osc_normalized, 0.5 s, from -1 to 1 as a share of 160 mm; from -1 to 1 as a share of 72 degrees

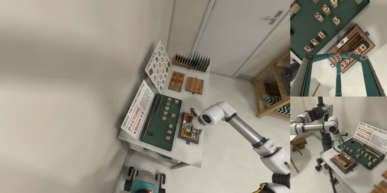R 524 -233 90, 8 8 -99, 17 -98 -7, 24, tips 0 -21 199, 12 7 198, -18 10 199. Camera 188 6 934, 53 11 -84, 20 -98 -1

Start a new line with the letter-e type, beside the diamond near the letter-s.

[-0.037, -0.018, -0.115, -0.001, -0.009, 0.074, 0.90, 0.000, 0.000, 0.000, 0.000, 0.000, 0.000, 0.000, 0.000, 0.000]
